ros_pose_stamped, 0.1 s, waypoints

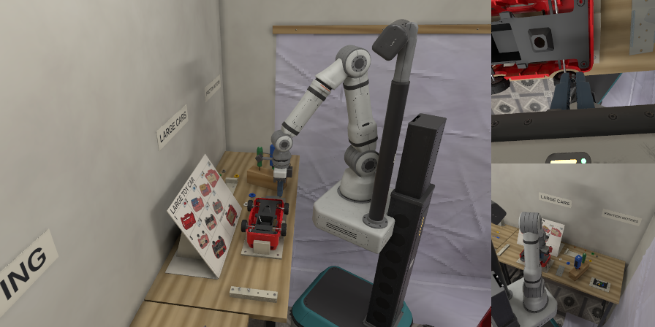R 272 274 143, 0 1 -100, 50 -86 -1, 8. Camera -390 1251 867, 58 -68 -45, -76 -64 -2
pose: {position: {x: 0.2716, y: 0.2744, z: 0.1431}, orientation: {x: -0.966, y: -0.260, z: 0.000, w: 0.005}}
gripper: {position: 0.0080}

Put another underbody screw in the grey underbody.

pose: {position: {x: 0.2818, y: 0.2602, z: 0.1280}, orientation: {x: -0.965, y: -0.260, z: -0.001, w: 0.002}}
gripper: {position: 0.0055}
